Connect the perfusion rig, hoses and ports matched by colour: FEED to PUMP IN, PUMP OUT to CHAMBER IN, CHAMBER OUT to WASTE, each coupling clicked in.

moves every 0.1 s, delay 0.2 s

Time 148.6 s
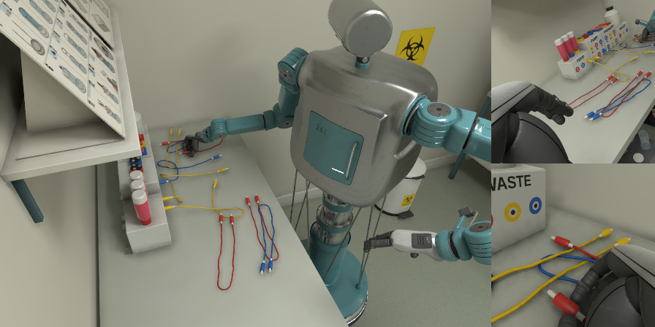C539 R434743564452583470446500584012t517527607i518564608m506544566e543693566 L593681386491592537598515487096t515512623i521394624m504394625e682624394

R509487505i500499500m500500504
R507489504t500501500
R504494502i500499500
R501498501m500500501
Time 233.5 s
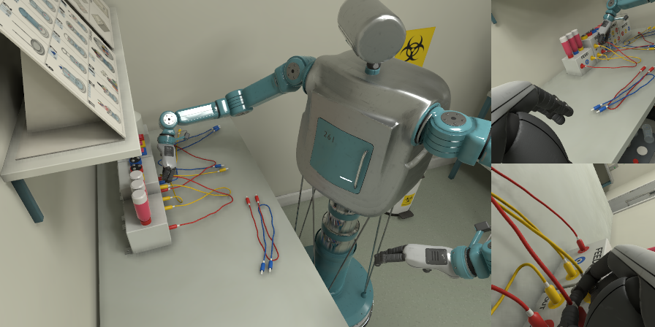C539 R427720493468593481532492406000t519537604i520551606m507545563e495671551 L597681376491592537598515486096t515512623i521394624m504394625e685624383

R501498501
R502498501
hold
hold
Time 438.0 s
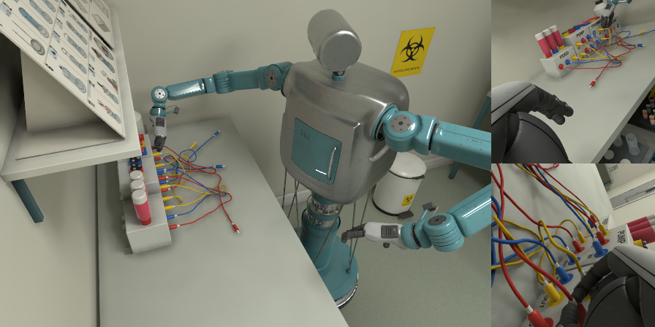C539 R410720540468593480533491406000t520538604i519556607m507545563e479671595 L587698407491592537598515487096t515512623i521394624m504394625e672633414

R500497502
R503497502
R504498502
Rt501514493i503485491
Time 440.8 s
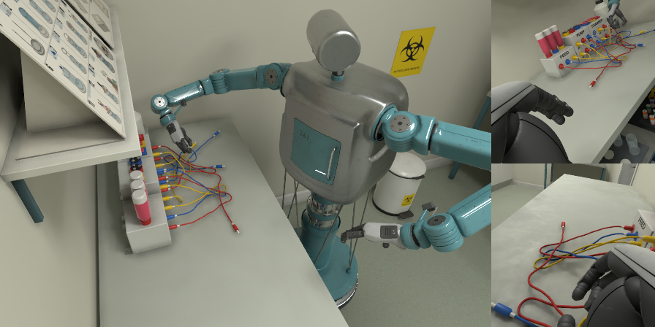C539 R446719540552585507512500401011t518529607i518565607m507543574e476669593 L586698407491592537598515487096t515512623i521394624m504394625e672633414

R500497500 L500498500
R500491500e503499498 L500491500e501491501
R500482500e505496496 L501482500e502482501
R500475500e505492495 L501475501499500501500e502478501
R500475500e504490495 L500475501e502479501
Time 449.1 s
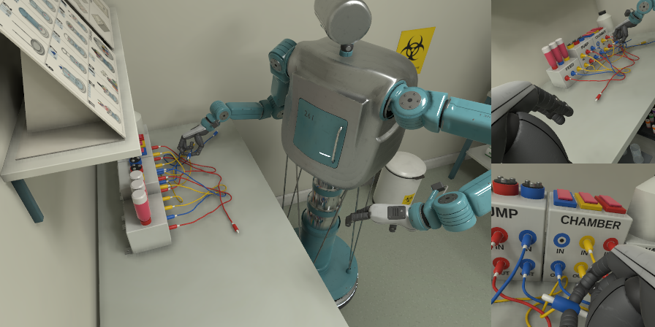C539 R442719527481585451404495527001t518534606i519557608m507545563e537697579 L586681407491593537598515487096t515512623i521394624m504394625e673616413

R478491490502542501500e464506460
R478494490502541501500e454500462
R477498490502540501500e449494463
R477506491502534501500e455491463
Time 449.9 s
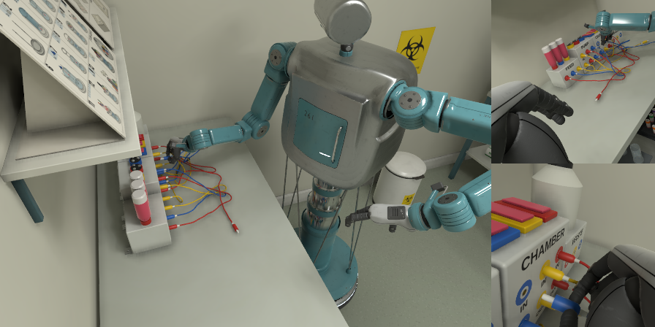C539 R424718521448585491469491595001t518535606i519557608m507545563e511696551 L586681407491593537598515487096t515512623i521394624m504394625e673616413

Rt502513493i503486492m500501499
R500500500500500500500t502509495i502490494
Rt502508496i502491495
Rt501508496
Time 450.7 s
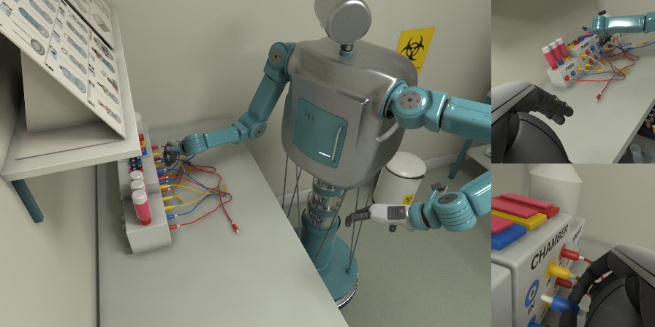C539 R422720521448585493472491596002t518534606i520557608m507545562e508695548 L586681407491593537598515487096t515512623i521394624m504394625e673616413

R495498498502502493500
R497500499501501497500
hold
R500500500
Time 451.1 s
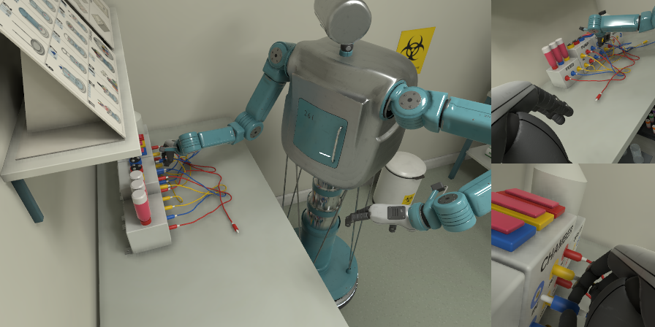C539 R421720520455589496473491596002t518534606i520557608m507545562e505693545 L586681407491593537598515487096t515512623i521394624m504394625e673616413

hold
hold
R499500500500499501500
R498500500499499503500
R497500500
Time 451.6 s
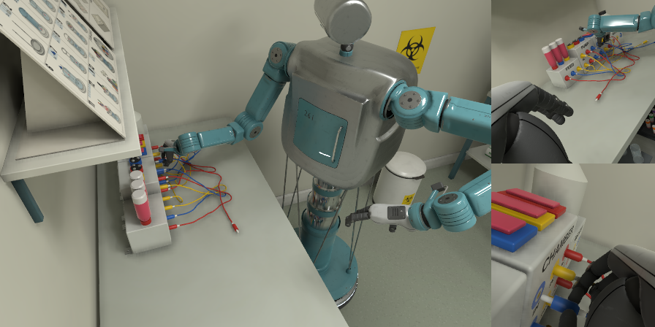C539 R421720520455589496473491596002t518534606i520557608m507545562e504693544 L586681407491593537598515487096t515512623i521394624m504394625e673616413

R496500499
R495499498
R495499498
R496499498t502510495i501490494m500500501
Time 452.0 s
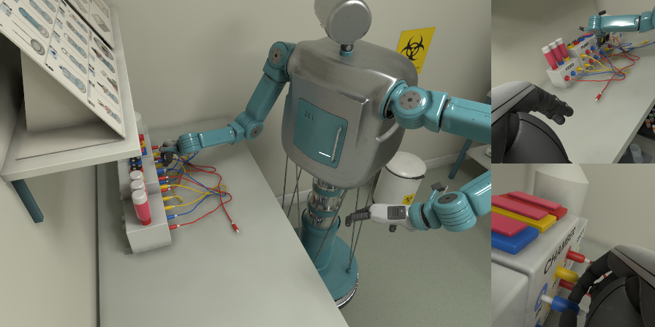C539 R420720520452588495473491596002t518534606i520557608m507545562e504693545 L586681407491593537598515487096t515512623i521394624m504394625e673616413

Rt502512494i501488493
Rt503514493i502486491
Rt502516491i501484489
Rt503517490i500482487
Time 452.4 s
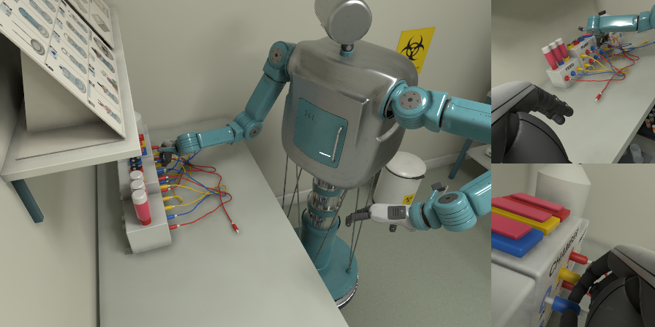C539 R419719520452588495473491596002t518534606i522557609m507545563e504692544 L586681407491593537598515486096t515512623i521394624m504394625e673616413

Rt504519489i503481487
hold
R498500499t506526482i506476480
R496500497500501501500t506528480i506475478
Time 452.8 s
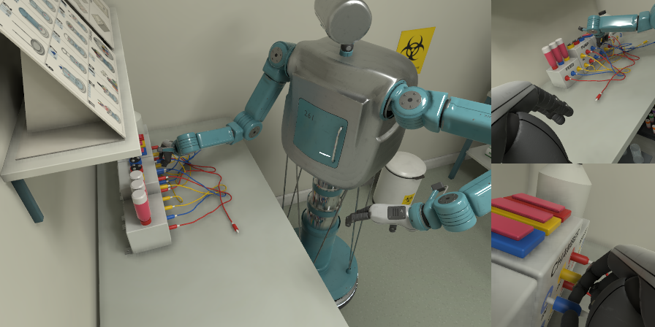C539 R418719519452588495473491596002t516534606i519556608m507546563e503692544 L586681407491593537598515487096t515512623i521394624m504394625e673616413

R493499496t506529479i507473477
R492498495500501500500t506529479
R491497495
R488497494i507473476
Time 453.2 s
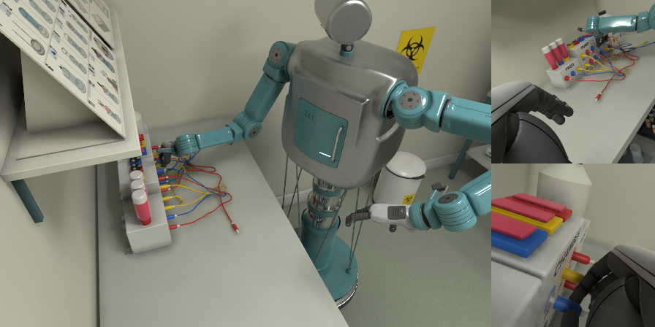C539 R418720519452588496474491596001t516535606i518557608m507546563e503692543 L586681407491593537598515487096t515512623i521394624m504394625e673616413

R487497494
R487498494
R488498494
hold
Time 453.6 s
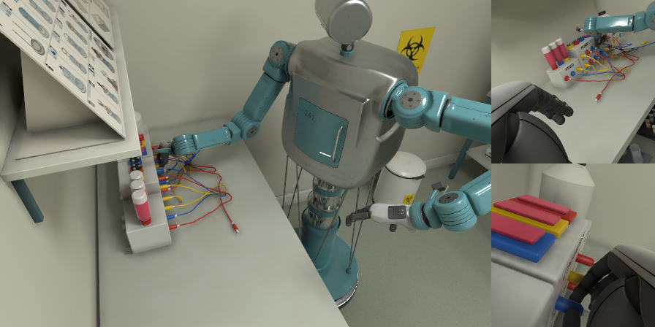C539 R416719518453588496475490596001t515536606i518557608m507546563e501690541 L587681407491593536598515486096t515512623i521394624m504394625e673616413

R492498496
R497499499
R500500500
R501501501
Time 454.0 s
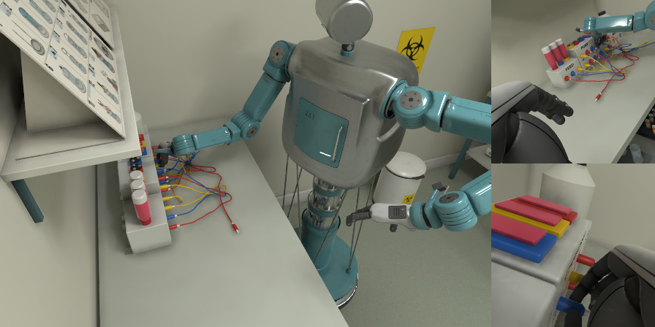C539 R416719518452588496475491596000t514536605i518558608m507546563e501691541 L587681407491593536598515487096t515512623i521394624m504394625e673616413

R501501501
hold
Rt506526481i507474479m500500499
Rt505523484i506476482m500500498
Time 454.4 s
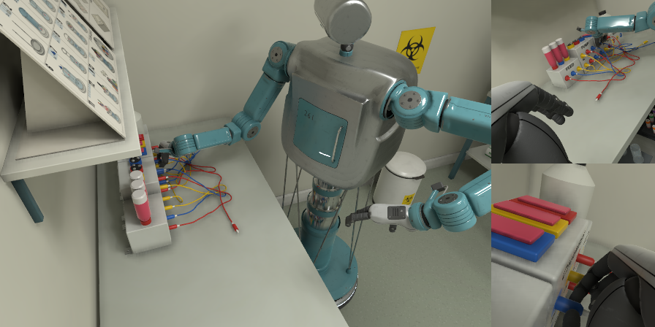C539 R416719518452588495474491596001t516536606i518557608m507546563e502691542 L586681407491593537598515487096t515512623i521394624m504394625e673616413

Rt504520488i505479486m500501497
Rt503514493i503486492m500500499
R499501500t501504498i501495498m500500501
R498501499t500499500i500501500
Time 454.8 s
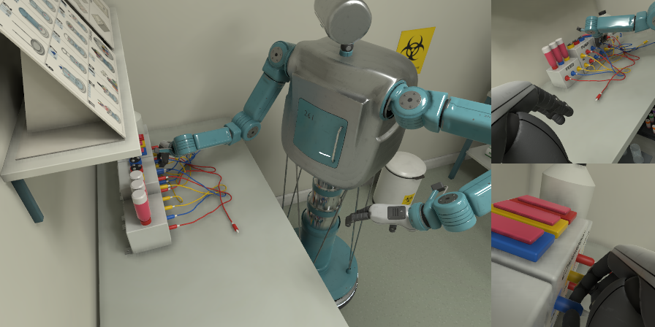C539 R416719518452588496474491596001t516536606i518557608m507546561e502691542 L586681407491593537598515487096t515512623i521394624m504394625e673616413

R499501499
R501500500t501498500i500501500m500500501
R505497502t501497500i500502500
R510492503500498500500t500494501i499507499m500499503
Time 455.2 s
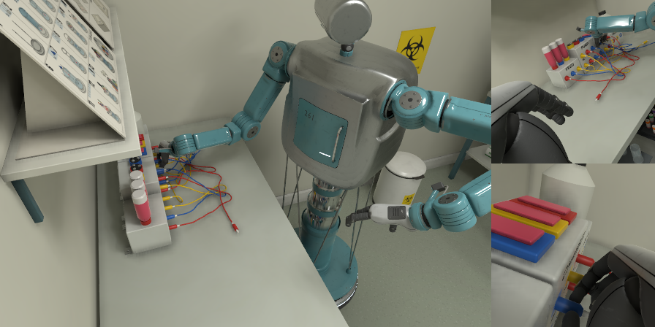C539 R416719518452588496474491596003t515534606i518559609m507546562e502691541 L586681407491593537598515487096t515512623i521394624m504394625e673616413

R518486503499493501500t501493501i499507499m500498507
R525484500499487500500t501497500m500498507e516511526
R532489490499479500500i500501500m500499507e521511531
R539496477498472500500m499500505e526511532
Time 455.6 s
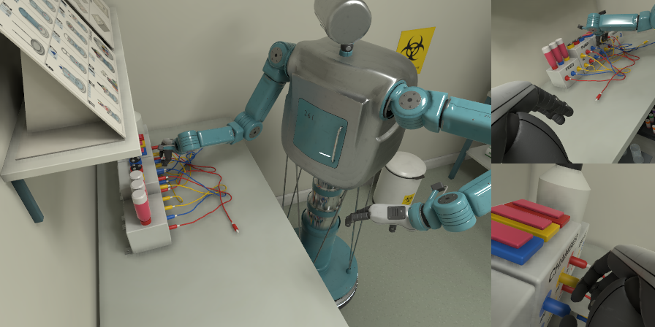C539 R420716519452587493470491595011t516528607i518565608m507544565e505693545 L586681407491593537598515487096t515512623i521394624m504394625e673616413

R545503465498468500500t501501500e529509529
R548508458498466500500m500500502e526506526
R549510455498466499500e521503523
R549512455498466499500m500500501e515501521
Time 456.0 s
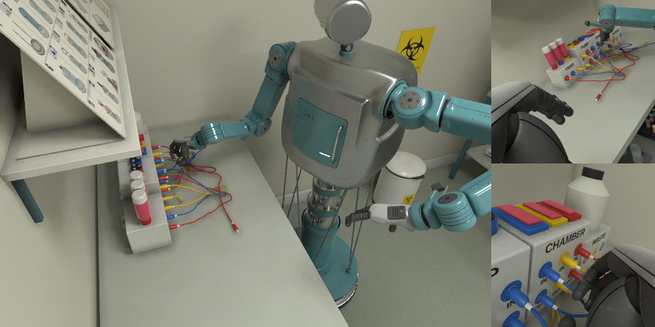C539 R436714510458587474438493578012t517528606i517566608m506543573e515698558 L586681407491593537598515487096t515512623i521394624m504394625e673616413

R548514454498466499500e510499519
R548517454497466498500e504498516
R547519455498466498500e498497512
R546520456498466498500e493497508
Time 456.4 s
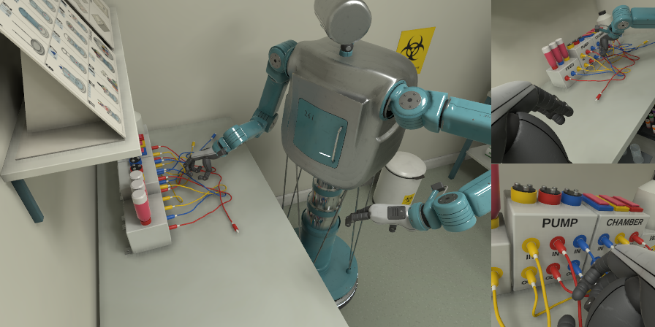C539 R460719488479586454406495534011t518528607i518566608m506543574e522698568 L586681407491593537598515487096t515512623i521394624m504394625e673616413

R545521456498466497500e488496503
R542523459499467497500e482496498
R533525466499470498500
R522525475499475498500
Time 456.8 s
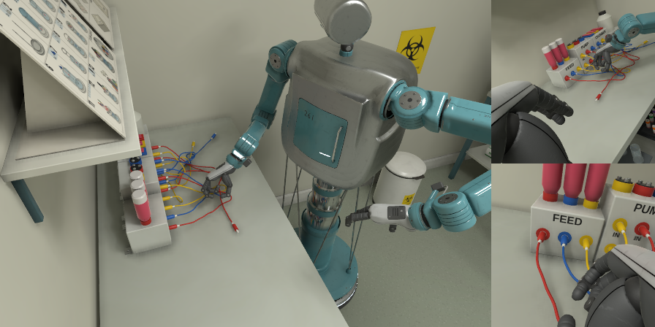C539 R481727470506586449401498486011t518528607i518566608m506543574e518697569 L586681407491593537598515486096t515512623i521394624m504394625e673615413

R510521485499484499500
R502515494499492499500
R499508498
R499503500500499500500
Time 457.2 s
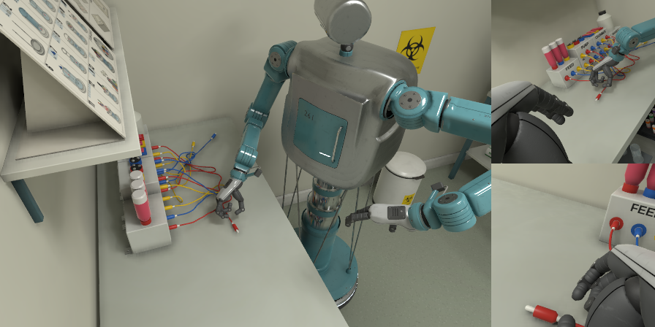C539 R491737461523585452410500456011t518528607i518566608m506543574e512696567 L586681407491593537598515487096t515512623i521394624m504394625e673616413

hold
hold
R500500499
R500505495500499500500
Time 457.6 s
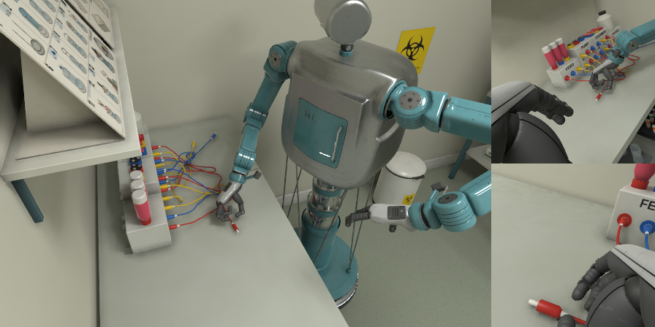C539 R490738461524585452411500455011t518528607i518566608m506543574e512695567 L586681407491593537598515487096t515512623i521394624m504394625e673616413

R501510491500498500500
R503513490500498500500
R504512491
R503509494
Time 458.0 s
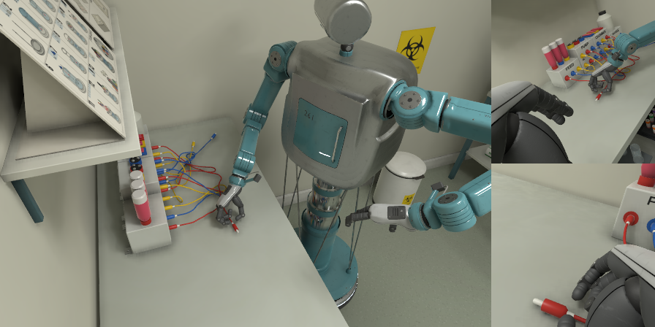C539 R491741458525585453412500453011t518528607i518566608m506543574e512696566 L586681407491593537598515487096t515512623i521394624m504394625e673616413

R502506496
hold
hold
hold
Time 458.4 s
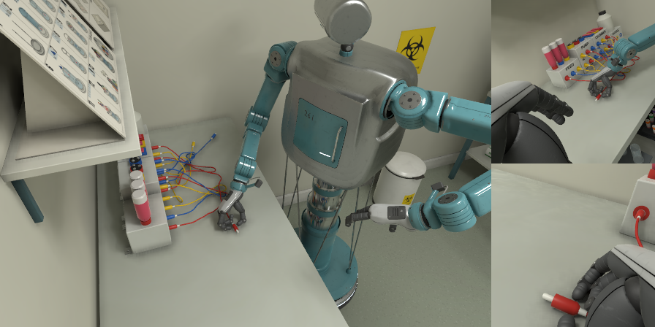C539 R492744456525585453412500453011t518529607i518566608m506543574e513697562 L586681407491593537598515487096t515512623i521394624m504394625e673616413

R501501500500501500500t500505500i501495500
hold
R501501499500501500500i501495500
Ri500495500
Ri500495500
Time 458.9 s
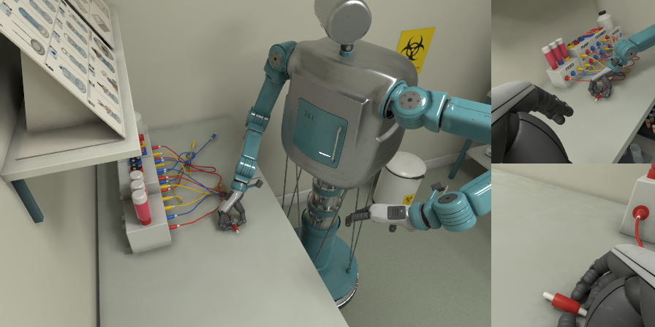C539 R492744456525585453411500454006t518532606i518562608m506543574e514697562 L586681407491593537598515487096t515512623i521394624m504394625e673616413

Rt500499499i500498499
Rt500505497i501494496m500500498
R500500500t501510495i502490494m500500497
R500494500t500508497i501492497m500500497
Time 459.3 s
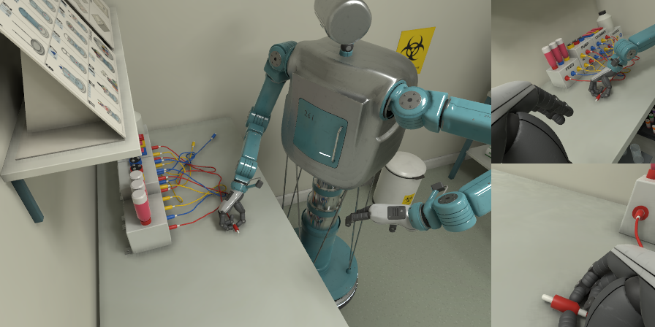C539 R492744455524585453411500454004t518532606i519559608m506543574e514697562 L586681407491593537598515487096t515512623i521394624m504394625e673616413

R500488500t500504499i500495499m500500497
R500482500m500500497
R500481500m500500497
R500487500i501495497m500500497
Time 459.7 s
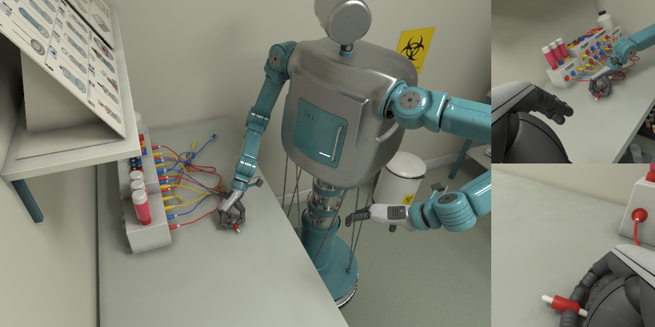C539 R492741456524585453411500454002t518534606i518557608m506543570e514697563 L586681407491593537598515487096t515512623i521394624m504394625e673616413

hold
Rm500500497
hold
Rm500500497
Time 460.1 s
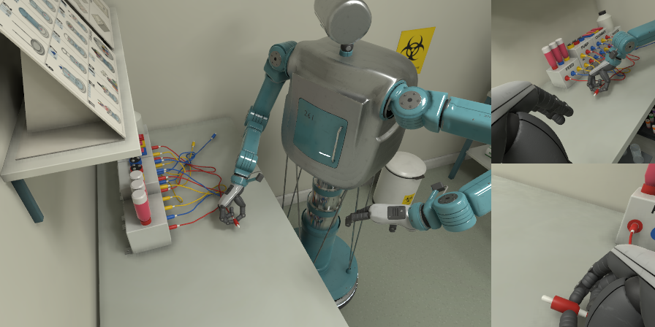C539 R492736456524585453411500454002t518534606i518557608m506544567e513697563 L586681407491593537598515487096t515512623i521394624m504394625e673616413

R498497503500501500500t501507496i502493496m500501498e496499502
R495491509501504500500t501508496i502492496e497498506
R490481518501509499500t501509496i501491496m500501499
R485471528501514498500t501509496
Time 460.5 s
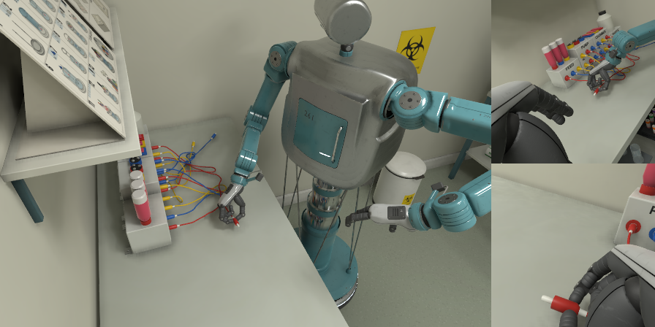C539 R491735457523585452410500456002t518534606i519557608m506544563e512696564 L586681407491593537598515487096t515512623i521394624m504394625e673616413

R481464536501517498500t501510495i501490495
R479459540501519498500t502512494i503488493
R478460543500520498500t502514493i503487492e502495520
R478465545500520497500t502516491i503485491e501494520
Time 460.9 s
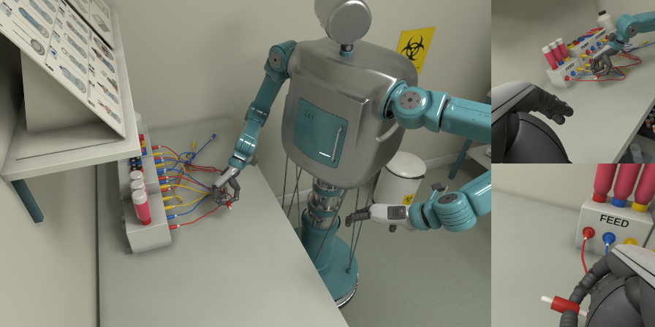C539 R484720471514585449403503478002t517534606i518557608m506545563e514695572 L586681407491593537598515487096t515512623i521394624m504394625e673616413

R479474550501520497500t503518490i504484489e504493523
R480484554501521498500t503519489i504482488e509492529
R480493558500521498500
R480498560500520498500
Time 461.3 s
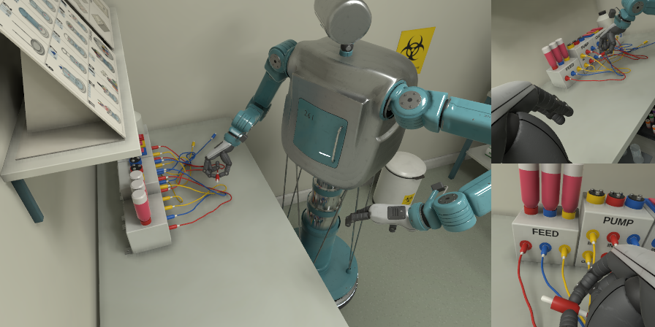C539 R474709491502585447400507507002t518534606i518557608m506545563e516692582 L586681407491593537598515487096t515512623i521394624m504394625e673616413

R480500561500520497500
R480501561500521497500e520484532
R479501561500521498500e521484528
R478502560500521498500e521486522
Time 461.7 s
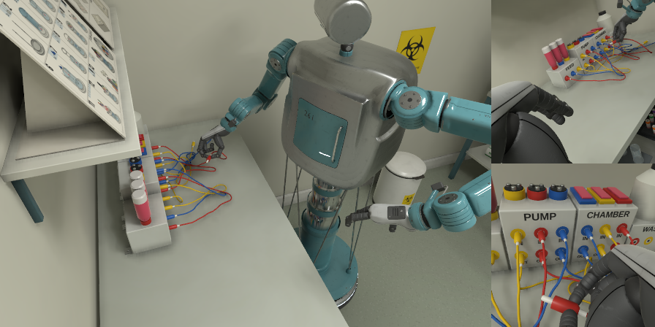C539 R465708516490584447407511535002t518534606i518557608m506545563e524686597 L586681407491593537598515487096t515512623i521394624m504394625e673616413

R474505555500520498500e516492513
R467510547499520498500e506499503
R459515538499521498500e494506493
R452520531499521499500e483510484
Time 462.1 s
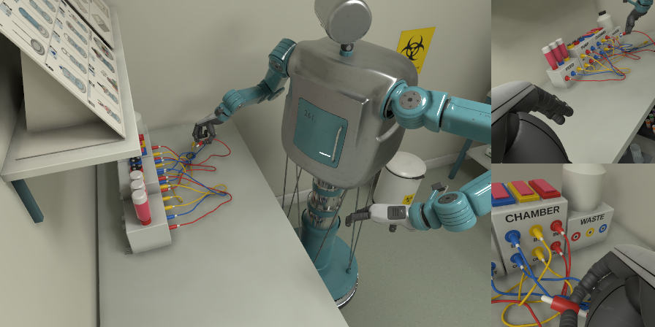C539 R454711539478584451421514560002t518534606i518557608m506545563e530682603 L586681407491593537598515487096t515512623i521394624m504394625e673616413

R448523527499521499500e476512479
R446523526499520499500e471511476
R448523523499520499500e469510474
R452523518499520499500e469508471
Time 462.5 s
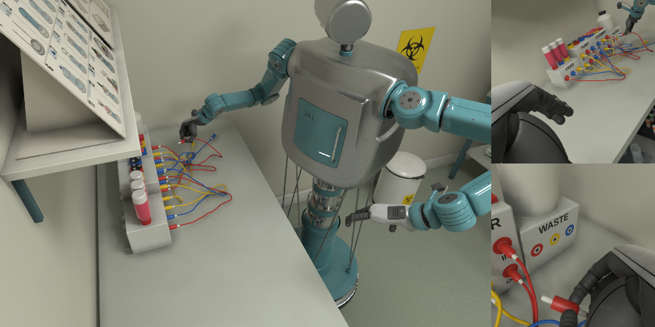C539 R432719552466584457443518580002t518534606i518557608m506545563e521686596 L586681407491593537598515487096t515512623i521394624m504394625e673616413

R459523511499518499500e471507470
R467521503499515500500e475505471
R477518498499510500500
R485513496500505501500
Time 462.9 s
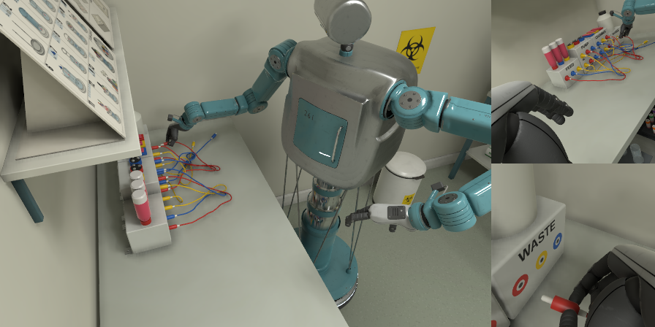C539 R414729557458583465465521591002t518534606i518557608m506545563e509689584 L586681407491593537598515487096t515512623i521394624m504394625e673616413

R492508497t502518490i504483489
R497503498t502514493i503487492m500501499
R500500499500500500500t501510495i502491494
Rt501509495i502491495
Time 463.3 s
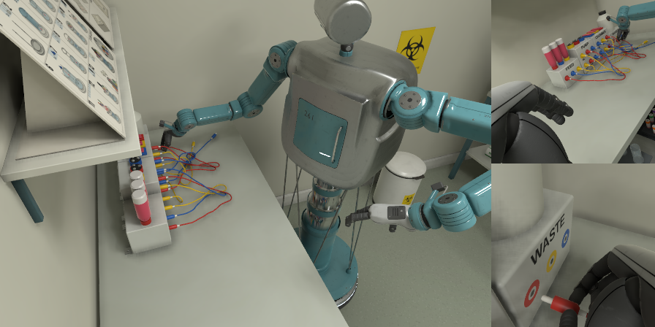C539 R410733556455583467469521593002t518534606i518557608m506545562e506689579 L586681407491593537598515487096t515512623i521394624m504394625e673616413

R500500500
R499500500
R496499499501501499500
R494498498501501497500
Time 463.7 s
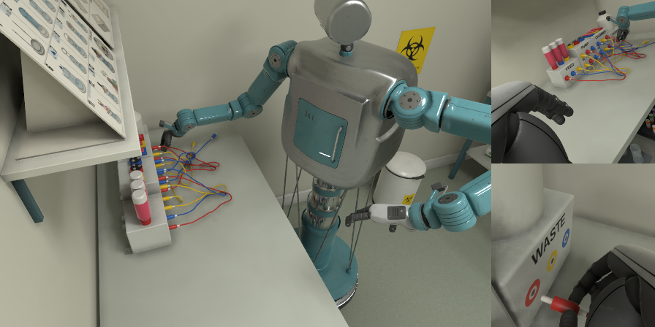C539 R410733556456583467470521593002t518534606i519557608m506546562e506689579 L586681407491593537598515487096t515512623i521394624m504394625e673616413

R493498498
R494499498
R494499498
R494499498
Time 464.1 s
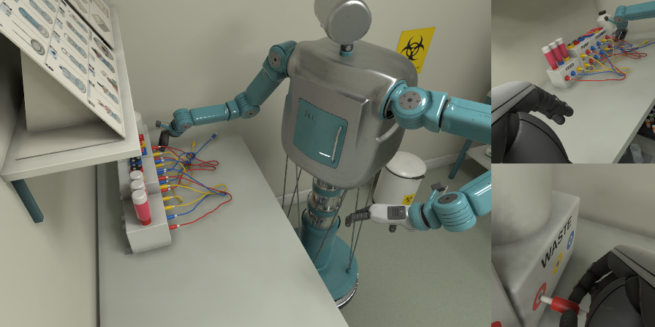C539 R407732555457585468471521593002t518534606i519557608m506546562e502689577 L586681407491593537598515487096t515512623i521394624m504394625e673616413

hold
R497499498t502511495i502489494m500499501
Rt503513493i502487492
Rt503515492i502486491
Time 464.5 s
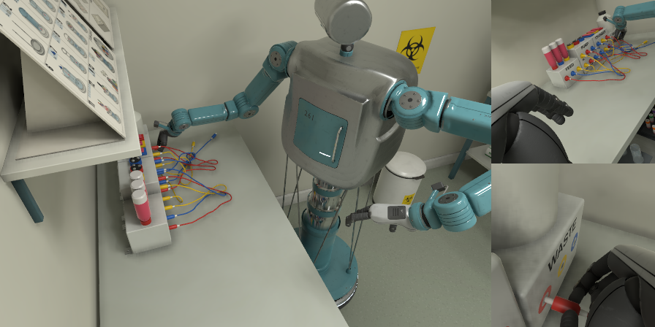C539 R407732555458585468471521593002t517534606i520557608m506546562e501688576 L586681407491593537598515486096t515512623i521394624m504394625e673616413

Rt503516491i500483488
Rt504518490i503482488
Rt504519489i504482487
R497499498500501500500t506526482i506476480
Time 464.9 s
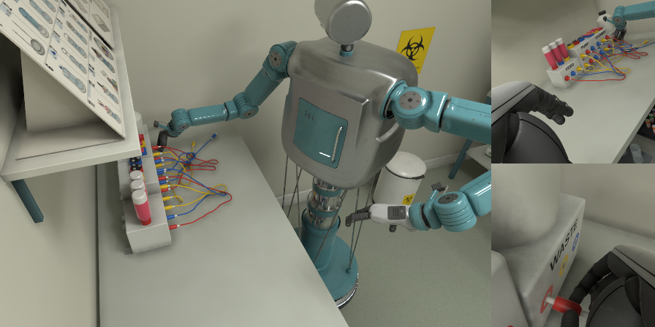C539 R406732555458585468471521593001t517534606i519557608m506545563e501688576 L586681407491593537598515487096t515512623i521394624m504394625e673616413

R495498496500502500500t506528480i507474478
R492498495500502500500t506529479i507473477
R490498495
R490498494
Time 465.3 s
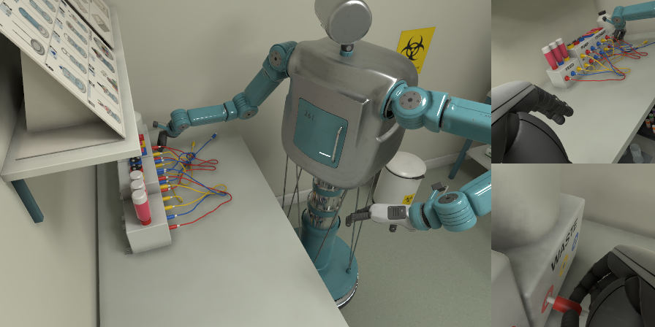C539 R406732554457585469473521594001t516535606i518557608m506545563e501688575 L586681407491593537598515486096t515512623i521394624m504394625e673616413

R488496493t507528480
R486496492t507528480
R485496492
R488497493
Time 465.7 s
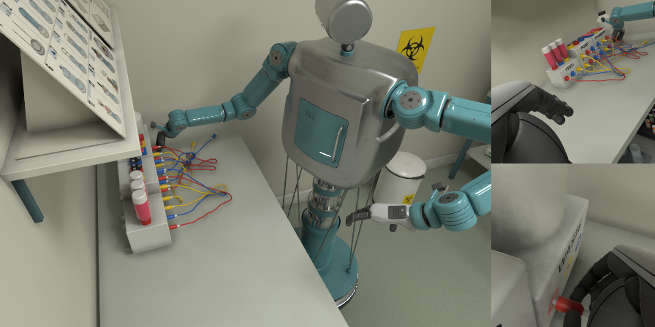C539 R404732554457585470474521594000t514536605i518558609m506545563e498688572 L587681407491593536598515486096t515512623i521394624m504394625e673616413

hold
R492498495499499502500
R497499498
R500500500
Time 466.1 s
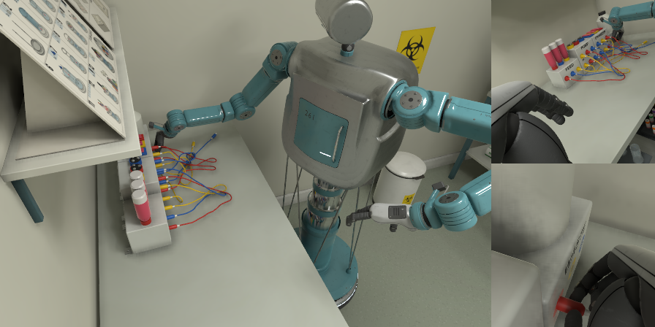C539 R404732553457585470475521594000t514536605i518558609m506545563e498687572 L587681407491593536598515486096t515512623i521394624m504394625e673616413

R501501500
R501501500
R501501500
Rt506526481i506474479
